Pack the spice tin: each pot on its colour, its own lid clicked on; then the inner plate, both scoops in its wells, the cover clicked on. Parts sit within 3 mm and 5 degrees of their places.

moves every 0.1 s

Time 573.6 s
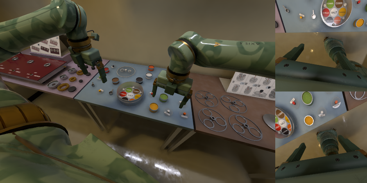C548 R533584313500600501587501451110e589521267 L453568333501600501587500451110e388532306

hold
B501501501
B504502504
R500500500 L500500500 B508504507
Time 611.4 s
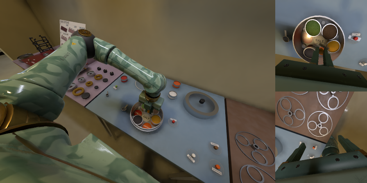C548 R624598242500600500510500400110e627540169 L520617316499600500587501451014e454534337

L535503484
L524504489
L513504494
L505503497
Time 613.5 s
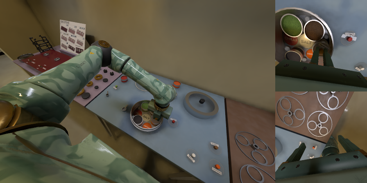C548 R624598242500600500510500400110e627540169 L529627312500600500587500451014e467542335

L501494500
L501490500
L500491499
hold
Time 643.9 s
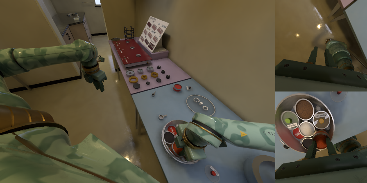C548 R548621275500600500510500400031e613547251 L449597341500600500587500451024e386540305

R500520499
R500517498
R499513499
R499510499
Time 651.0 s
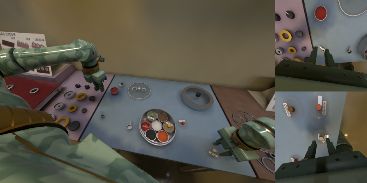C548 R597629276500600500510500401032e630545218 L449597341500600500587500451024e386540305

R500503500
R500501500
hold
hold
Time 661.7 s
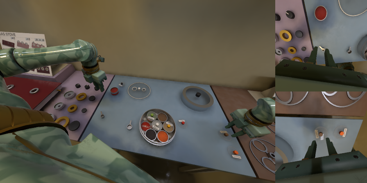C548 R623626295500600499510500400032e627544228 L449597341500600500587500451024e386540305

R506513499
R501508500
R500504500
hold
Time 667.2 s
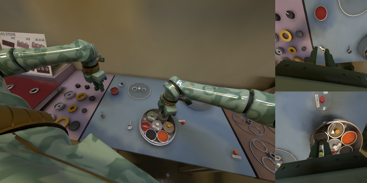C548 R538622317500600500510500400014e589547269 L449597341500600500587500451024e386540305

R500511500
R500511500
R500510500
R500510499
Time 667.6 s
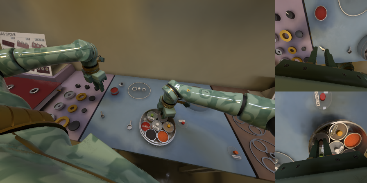C548 R538627317500600500510500400014e589550269 L449597341500600500587500451024e386540305

R500512499
R500512499
hold
R500504500
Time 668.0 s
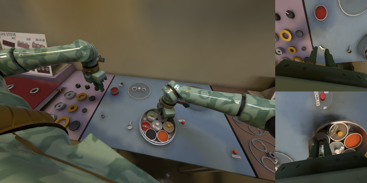C547 R538628317500600501510500400014e588550270 L449597341500600501587500451024e386540305

R501497500
R501492500
R500488499
R500491499
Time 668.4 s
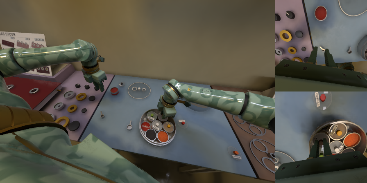C548 R538625316500600500510500400014e589549269 L449597341500600500587500451024e386540305

R500495500
R500498500
hold
hold
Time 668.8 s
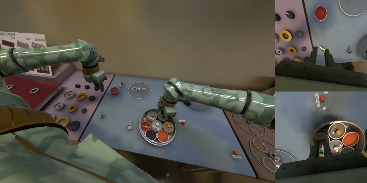C548 R538624317500600500510500400014e589548269 L449597341500600500587500451024e386540305

R500505499
R500511500
R500510500
R500504500500500500510
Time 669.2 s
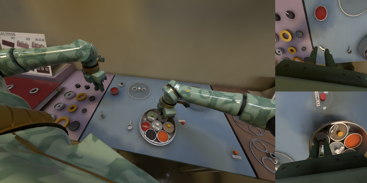C548 R538627317500600500510500400015e588550269 L449597341500600500587500451024e386540305

hold
hold
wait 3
R500489499e503497499
R502479498500500500507
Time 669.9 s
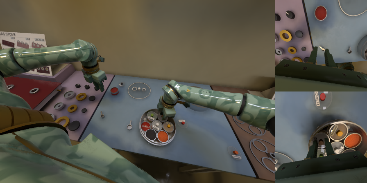C548 R538626317500600500510500400024e589550269 L449597341500600500587500451024e386540305

R514476493
R528480486
R539489479
R545496475
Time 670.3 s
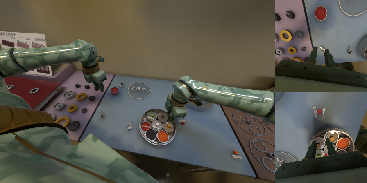C548 R546618313500600500510500400031e600544263 L449597341500600500587500451024e386540305

R548499474
R549500474
R549501474
R548500475
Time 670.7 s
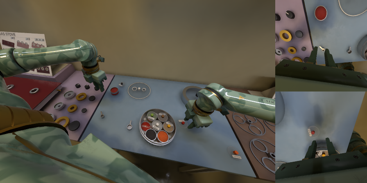C548 R569618301500600500510500400031e615541249 L449597341500600500587500451024e386540305

R548500475
R548500474
R548500474
R548501474
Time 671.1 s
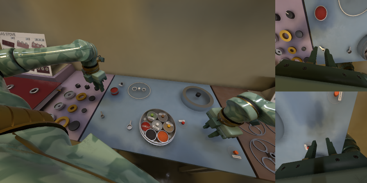C548 R590618291500600500510500400031e626539232 L449597341500600500587500451024e386540305

R548503474
R547505475
R547508476500500500500
R545513476
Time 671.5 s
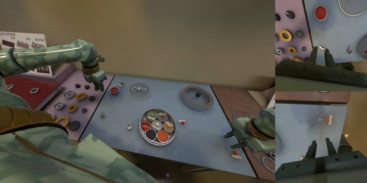C548 R608619281500600500510500400031e631539215 L449597341500600500587500451024e386540305

R536518480
R526521486
R515519492
R507513496
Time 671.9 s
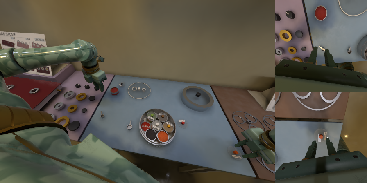C548 R622628274500600500510500400031e632543209 L449596341500600500587500451024e386540305

R502507499
R500503500
hold
hold
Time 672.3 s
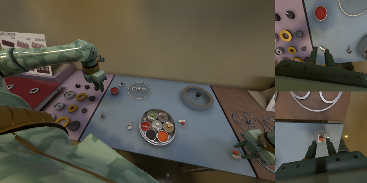C548 R623630274500600500510500400031e632543209 L449597341500600500587500451024e386540305

hold
R500505500
R500511500
R499514500
R499513500
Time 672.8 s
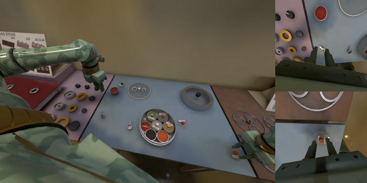C548 R623633274500600500510500400031e632545210 L449597341500600500587500451024e386540305

R500509500
R500505499
hold
hold
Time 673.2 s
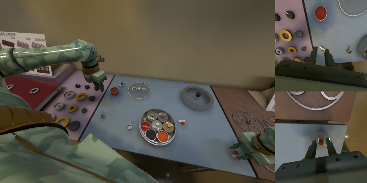C548 R622637274500600500510500400031e632547211 L449596341500600500587500451024e386540305

R500500500
R500500500500500500468
hold
hold
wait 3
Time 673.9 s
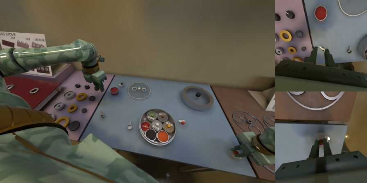C548 R623637274500600500510500400014e632547211 L449596341500600500587500451024e386540305

R499492500
R497483500
R492473501
R484468503
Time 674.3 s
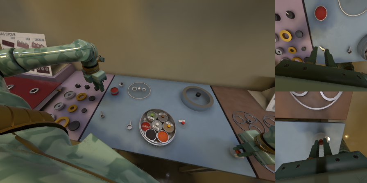C548 R622632274500600500510500400014e632544209 L449596341500600500587500451024e386540305

R472468506
R462473507
R454479509
R451486509
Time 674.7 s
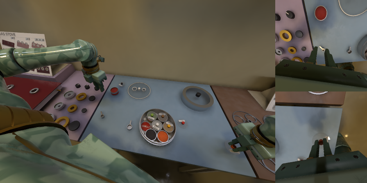C548 R606619277500600500510500400014e632539214 L449597341500600500587500451024e386540305

R450491509
R450495509
R449497510
R449499510
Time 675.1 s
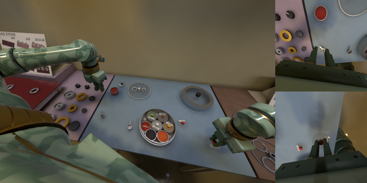C548 R584617281500600500510500400014e628540227 L449596341500600500587500451024e386540305

R449499509
R449499509
R449500510
R449501510
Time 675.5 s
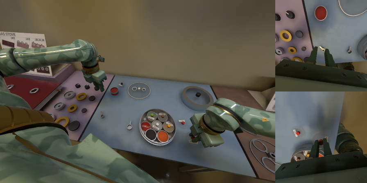C548 R562617285500600500510500400014e619542244 L449596341500600500587500451024e386540305

R450501510
R451501509
R455502508
R462503507
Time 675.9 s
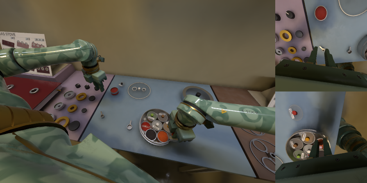C548 R544617288500600499510499400014e605545259 L449597341500600500587500451024e386540305

R474504505
R485504503
R494503501
R499502500
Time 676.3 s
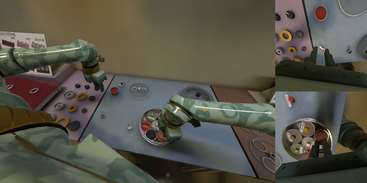C548 R534619290500600500510500400014e599547263 L449597341500600500587500451024e386540305

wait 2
R500500499
hold
R500501500
R500507500
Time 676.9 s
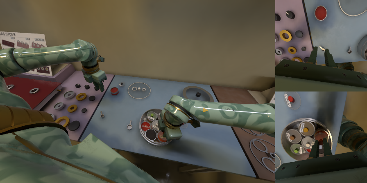C548 R534620290500600500510500400014e599548263 L449597341500600500587500451024e386540305

R500514499
R500515498
R500512499
R500511499
